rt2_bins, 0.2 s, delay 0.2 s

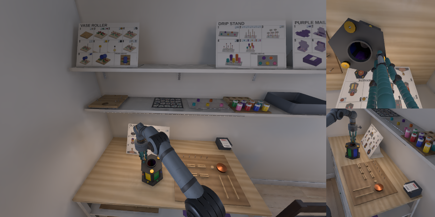R 602 358 155, 0 0 -100, -69 73 0, 28. Base. Camera 31 173 915, 88 5 -47, 5 -100 0

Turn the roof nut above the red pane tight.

0 128 128 128 128 128 168 178 128 128 128
